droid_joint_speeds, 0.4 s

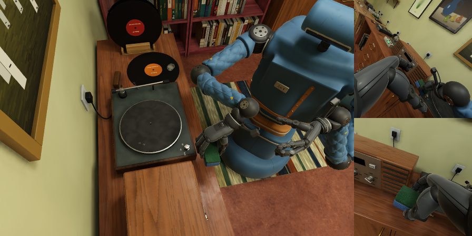R joints 88 27 -65 103 28 -108 106, 674 -154 141, 35 15 -92, 67 -73 14, 53, tips 17 11 123, 27 82 125, 6 81 125, -16 80 121. L joints 49 13 -30 142 15 -84 107, 521 18 251, 35 -91 -22, -93 -37 3, 96, tips 17 13 122, 29 -106 124, 6 -107 125, -18 -107 121. Torso joints 188. Camera 1047 -79 923, -46 -29 -84, -57 82 3

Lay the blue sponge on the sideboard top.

[-0.23, -0.17, -0.22, -0.38, -0.26, 0.49, 0.02, 0.60, 0.000, 0.000, 0.000, 0.000, 0.000, 0.000, 0.000, 0.000, 0.000, 0.000, 0.000, 0.000, -0.01, 0.01, 0.00, 0.00, 0.00, 0.01, 0.00, 0.00, 0.000, 0.000, 0.000, 0.000, 0.000, 0.000, 0.000, 0.000, 0.000, 0.000, 0.000, 0.000, 0.003]
